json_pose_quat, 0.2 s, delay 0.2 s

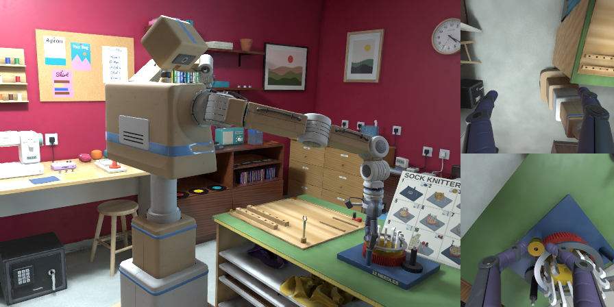R 347 -653 880, -2 -4 -100, 81 59 -4, 27, tips 0 -23 146, 0 21 146. L 454 280 1163, 0 0 -100, 0 -100 0, 126, tips 0 75 146, 0 -74 147. Base. Camera -795 -1138 1380, 70 69 -19, 71 -71 2
{"right": {"position": [0.347, -0.653, 0.880], "rotation": [0.001, 0.452, 0.892, -0.021], "gripper": 0.027, "thumb": [0.000, -0.023, 0.146], "index": [0.000, 0.021, 0.146]}, "left": {"position": [0.454, 0.280, 1.163], "rotation": [0.001, -1.000, 0.000, 0.001], "gripper": 0.126, "thumb": [0.000, 0.075, 0.146], "index": [0.000, -0.074, 0.147]}, "base": [0.000, 0.000, 0.000]}

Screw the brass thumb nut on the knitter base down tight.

{"right": {"position": [0.347, -0.653, 0.885], "rotation": [0.002, 0.452, 0.892, -0.016], "gripper": 0.031, "thumb": [0.000, -0.024, 0.146], "index": [0.000, 0.023, 0.147]}, "left": {"position": [0.454, 0.279, 1.163]}}
